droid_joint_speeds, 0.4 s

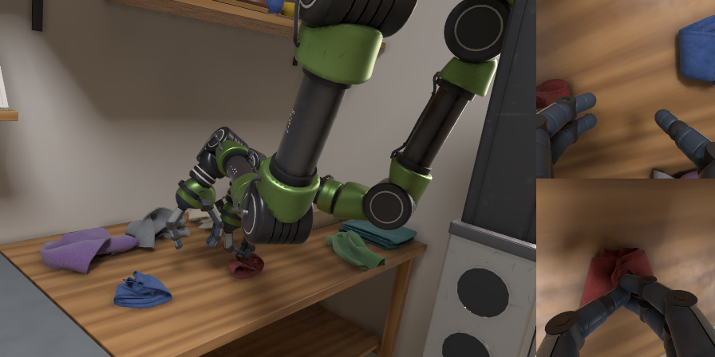R joints -16 9 89 17 -90 111, 512 -114 53, -1 -36 -93, -7 -93 36, 0, tips 0 -4 144, 12 3 147, -12 3 147. L joints -29 17 86 -36 -100 -97, 536 30 102, -4 -7 -100, 48 87 -8, 58, tips 0 38 145, 12 -37 147, -12 -37 147. Torso joints 697. Base. Camera -266 745 533, 63 -74 -23, -74 -66 13

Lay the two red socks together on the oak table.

[0.00, 0.00, -0.01, 0.00, 0.01, 0.00, 1.00, 0.000, 0.000, 0.000, 0.000, 0.000, 0.000, 0.000, 0.000, 0.000, 0.00, 0.00, 0.00, 0.00, 0.00, 0.00, 0.53, 0.000, 0.000, 0.000, 0.000, 0.000, 0.000, 0.000, -0.002, 0.000, 0.000, 0.000, 0.000, 0.000]
